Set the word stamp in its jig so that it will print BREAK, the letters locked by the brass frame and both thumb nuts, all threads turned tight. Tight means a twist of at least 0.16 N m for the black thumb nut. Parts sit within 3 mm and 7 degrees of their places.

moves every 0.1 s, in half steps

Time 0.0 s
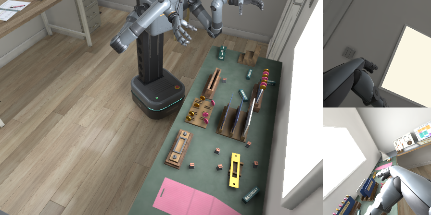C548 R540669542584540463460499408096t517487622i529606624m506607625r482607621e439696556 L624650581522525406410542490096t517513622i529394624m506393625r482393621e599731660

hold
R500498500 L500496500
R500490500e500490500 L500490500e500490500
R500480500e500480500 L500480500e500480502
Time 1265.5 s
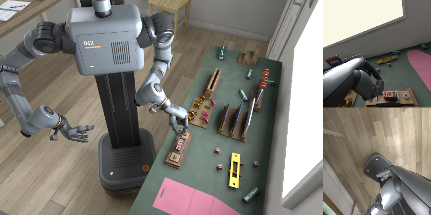C548 R418719410588540527456589512096t517487622i529606623m506607625r482607621e328667460 L522712412512594469401513503003t515468623i525441625m506455563r486458556e503691514

Lt505484495
hold
hold
hold
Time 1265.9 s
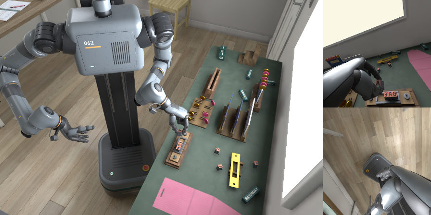C548 R419719410588540527456589512096t517487622i529606623m506607625r482607621e328667459 L522712412512594469401513502003t516468623i525441625m506455563r486458556e503691514

L500500498
L492498492500504502500
L484496483500506502500
L481500480500508500500
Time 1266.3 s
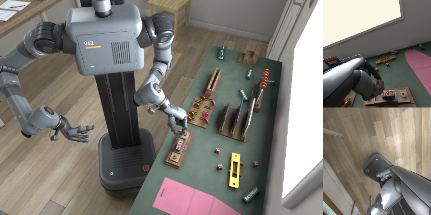C548 R419719410588540527456589511096t517487622i529606623m506607625r482607621e328667459 L520711410510594469401512505003t516468623i525441625m506455563r486458556e502692512

L483504479500508500500
L489502488
hold
L500500500
hold
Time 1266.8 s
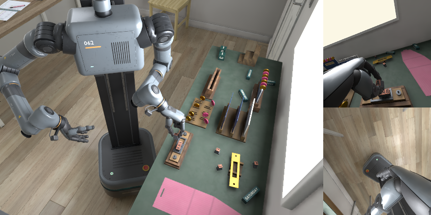C548 R419719410588540527456589512096t517487622i529606623m506607625r482607621e328667460 L518712408509594468401512508003t516468623i525441625m506455563r486458556e502693510

B500500502
B500500512
B500500529
R502500500 L502500502 B500500546
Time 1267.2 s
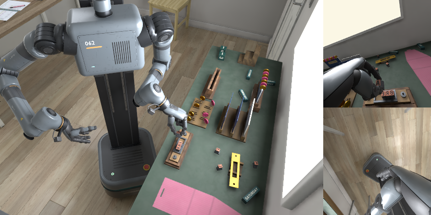C548 R422719409586540532456589509096t517487622i529606623m506607625r482607621e329667455 L522712412511594469401512503003t516468623i525441625m506455563r486458556e501693512

B500500553
B500500547
B500500532
hold
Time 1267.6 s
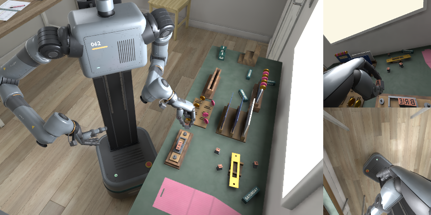C548 R433719407581540543454589503096t517487622i529606623m506607625r482607621e335667440 L531712423515594470401512490003t516468623i525441625m506455563r486458556e497693521

R496500501 L496498499
hold
L500500500
hold
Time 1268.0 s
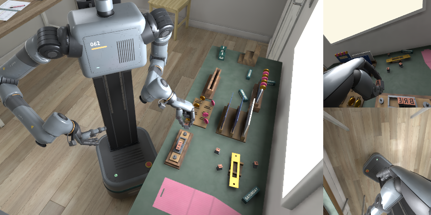C548 R432719407582540542455589504096t517487622i529606623m506607625r482607621e334667440 L530712422515594470401512491003t516468623i525441625m506455563r486458556e497693520

hold
hold
L500500502
L507498511500496500500
L513496520500494500500
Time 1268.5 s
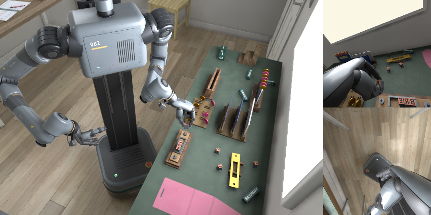C548 R432719407582540542455589504096t517487622i529606623m506607625r482607621e334667440 L531712423515594471401512490003t516468623i525441625m506455563r486458556e497693521

L516498523500492500500
L515502521500492500500
L509502514
hold
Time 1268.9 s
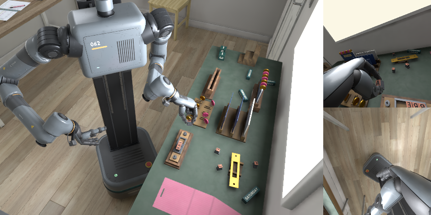C548 R432719407581540542455589504096t517487622i529606623m506607625r482607621e334667440 L534712427516594471402512485003t516468623i525441625m506455563r486458556e496691524

Lt506484495
hold
B500500498
B500500488
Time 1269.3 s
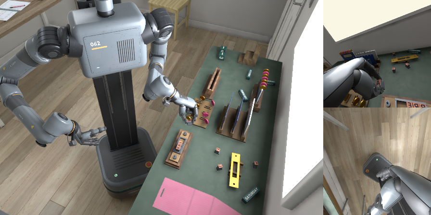C548 R432719407582540542455589504096t517487622i529606623m506607625r482607621e334667440 L534712427516594471402512485003t518468623i525441625m506455563r486458556e496691524

B500500471
R498500500 L498500498 B500500454
Lt503484495 B500500447
B500500453
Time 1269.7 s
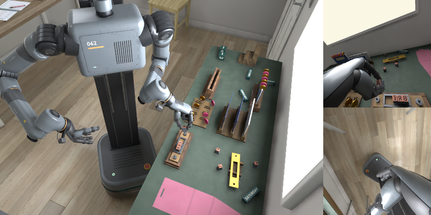C548 R423719409586540532455589509096t517487622i529606623m506607625r482607621e330666453 L526712417513594470401512497003t518468623i525441625m506455563r486458556e500691517

B500500468
hold
R504500499 L504500501
hold
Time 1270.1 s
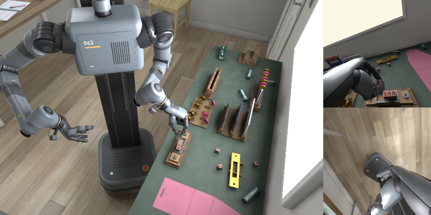C548 R418719410588540527456589512096t517487622i529606623m506607625r482607621e328667460 L522712412511594469401512503003t518468623i525441625m506455563r486458556e502691514

hold
hold
hold
hold
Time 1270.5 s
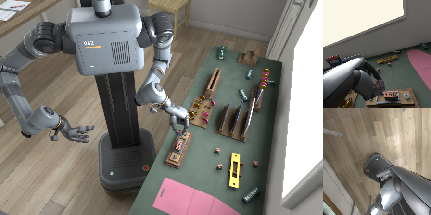C548 R419719410588540527456589512096t517487622i529606623m506607625r482607621e328667459 L522712412511594469401512502003t518468623i525441625m506455563r486458556e502691514

L500500498
L492498492500504500500
L484496483500506500500
L481500480500506500500t502484495
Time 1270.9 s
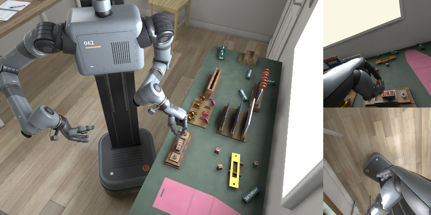C548 R419719410588540527456589512096t517487622i529606623m506607625r482607621e328667459 L520711410510594469401512505003t518468623i525441625m506455563r486458556e502692512

L481504480500506500500
L489502486498506500500
hold
hold
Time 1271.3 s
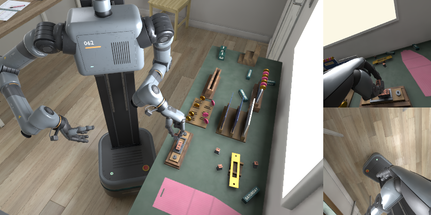C548 R419719410588540527456589512096t517487622i529606623m506607625r482607621e328667460 L518712407509594468401512508003t516468623i525441625m506455563r486458556e502693510

hold
hold
hold
B500500506
B500500520
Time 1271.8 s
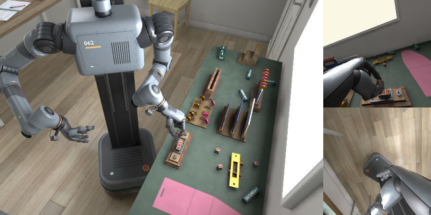C548 R419719410587540528456589511096t517487622i529606623m506607625r482607621e328667459 L519712408509594468401512507003t516468623i525441625m506455563r486458556e502693511

L500500502 B500500538
R502500500 L502500502 B500500551
R504500499 B500500551
B500500540
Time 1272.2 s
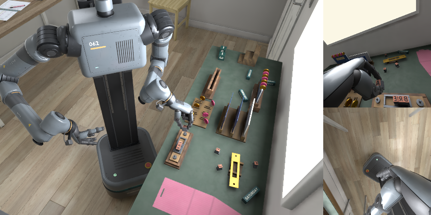C548 R431719407582540540455589505096t517487622i529606623m506607625r482607621e333667444 L529712420514594469401512493003t516468623i525441625m506455563r486458556e498693519

B500500521
R496500501
L498500498
L498500498
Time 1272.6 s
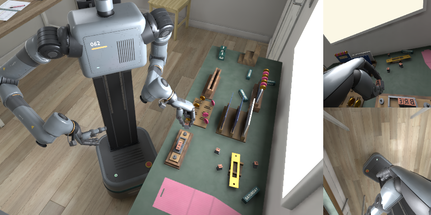C548 R432719407581540542455589504096t517487622i529606623m506607625r482607621e335667440 L530712422515594470401512491003t516468623i525441625m506455563r486458556e496693521

hold
hold
hold
hold
L507498511500496500500
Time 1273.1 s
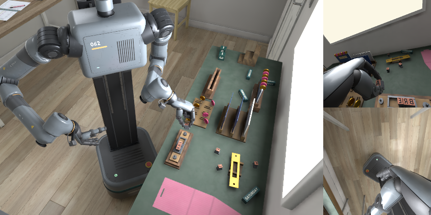C548 R432719407582540542455589504096t517487622i529606623m506607625r482607621e334667440 L530712422514594470401512491003t516468623i525441625m506455563r486458556e496693521

L513496520502494500500
L516500525502492500500
L516502523500492498500
L509502514
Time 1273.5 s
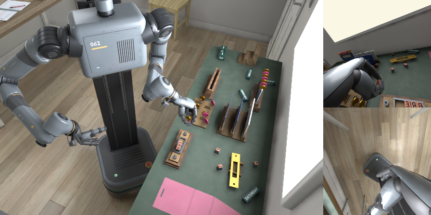C548 R432719407582540542455589504096t517487622i529606623m506607625r482607621e334667440 L533712427517594471402513486003t516468623i525441625m506455563r486458556e495692524

L503500503500498500500
hold
hold
B500500498
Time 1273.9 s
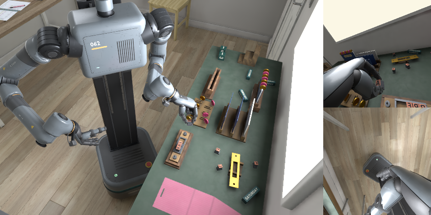C548 R432719407582540542455589504096t517487622i529606623m506607625r482607621e334667440 L534712427517594471402513485003t516468623i525441625m506455563r486458556e495691524

B500500488
B500500471
R498500500 B500500454
L498500498t505484495 B500500447
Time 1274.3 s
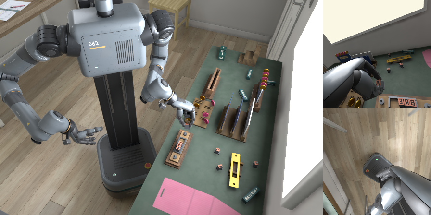C548 R426719408584540536455589507096t517487622i529606623m506607625r482607621e331667449 L529712420514594470401513492003t516468623i525441625m506455563r486458556e498691520

B500500453
B500500468
hold
R504500499 L502500502
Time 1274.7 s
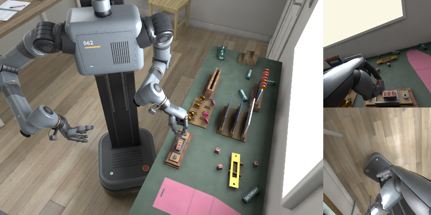C548 R418719410588540527456589512096t517487622i529606623m506607625r482607621e328667461 L521712411512594469401513503003t517468623i525441625m506455563r486458556e501692513

hold
hold
hold
hold
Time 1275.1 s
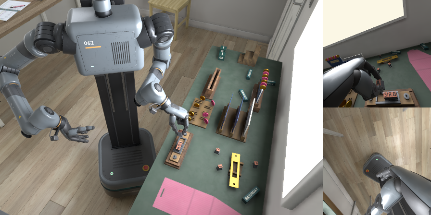C548 R419719410588540527456589512096t517487622i529606623m506607625r482607621e328667459 L522712412512594469401513502003t517468623i525441625m506455563r486458556e501691514

hold
L500500498
L492498492500504500500
L484496483500506502500
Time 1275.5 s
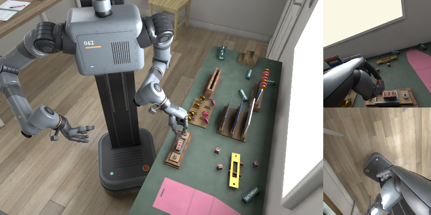C548 R419719410588540527456589512096t517487622i529606623m506607625r482607621e328667459 L521711411511594469401513504003t517468623i525441625m506455563r486458556e501692513

L481498480500508502500
L483502481500508500500
L489504488
hold
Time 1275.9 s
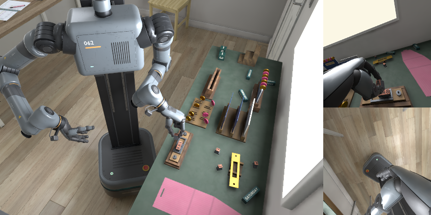C548 R419719410588540527456589512096t517487622i529606623m506607625r482607621e328667459 L518712407509594468401513508003t517468623i525441625m506455563r486458556e501693510

L500500500
hold
B500500502
B500500512
B500500529
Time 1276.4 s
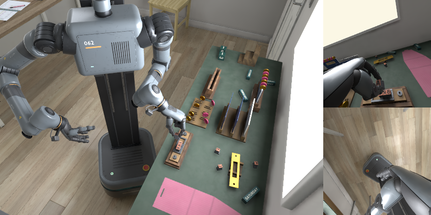C548 R420719410587540529456589511096t517487622i529606623m506607625r482607621e329667458 L519712409510594468401513506003t517468623i525441625m506455563r486458556e500693511

R502500500 L502500502t503484495 B500500546
B500500553
B500500547
B500500531
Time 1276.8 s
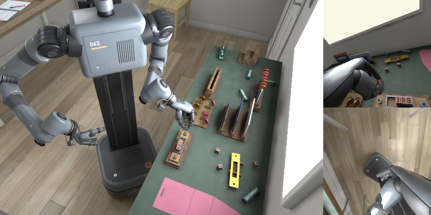C548 R432719407582540542455589504096t517487622i529606623m506607625r482607621e334667442 L530712421514594470401512491003t517468623i525441625m506455563r486458556e496693519

B500500512
R496500501 L496498499
hold
hold
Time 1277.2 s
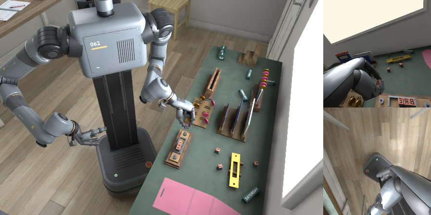C548 R432719407581540542455589504096t517487622i529606623m506607625r482607621e335667440 L530712422515594470401512490003t517468623i525441625m506455563r486458556e495693520

hold
hold
hold
L500500502
L507498511500496500500
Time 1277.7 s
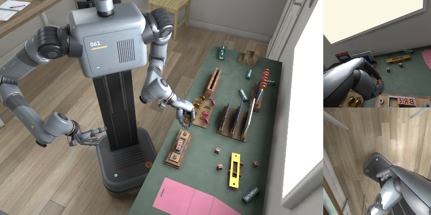C548 R432719407582540542455589504096t517487622i529606623m506607625r482607621e334667440 L530712422515594470401512490003t517468623i525441625m506455563r486458556e495693520

L513496520500494500500
L516500523500494500500
L516504523500492500500
L509502514
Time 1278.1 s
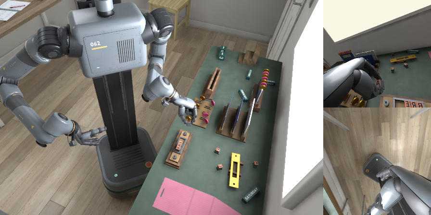C548 R432719407581540542455589504096t517487622i529606623m506607625r482607621e334667440 L533712427516594471402512485003t517468623i525441625m506455563r486458556e494692524

hold
hold
B500500499
B500500489
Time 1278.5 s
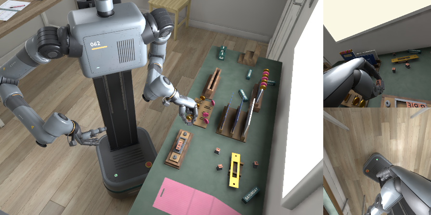C548 R432719407582540542455589504096t517487622i529606623m506607625r482607621e334667440 L533712427516594471402512485003t517468623i525441625m506455563r486458556e494691524

B500500471
R498500500 B500500453
B500500447
L498500498 B500500453
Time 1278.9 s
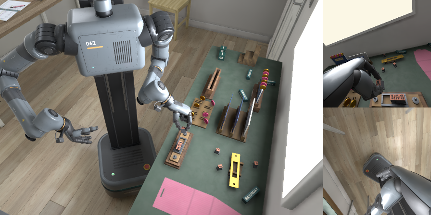C548 R421719409586540531456589510096t517487622i529606623m506607625r482607621e330667453 L525712415512594469401512498003t517468623i525441625m506455563r486458556e498691517

B500500469
L502500502 B500500488
R504500499
hold
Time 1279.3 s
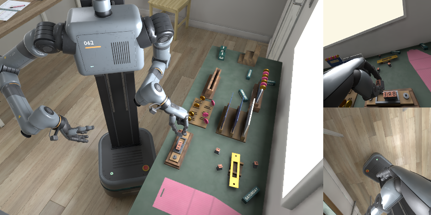C548 R419719410588540527456589512096t517487622i529606623m506607625r482607621e328667460 L522712412511594469401512502003t517468623i525441625m506455563r486458556e500691514

hold
hold
hold
hold
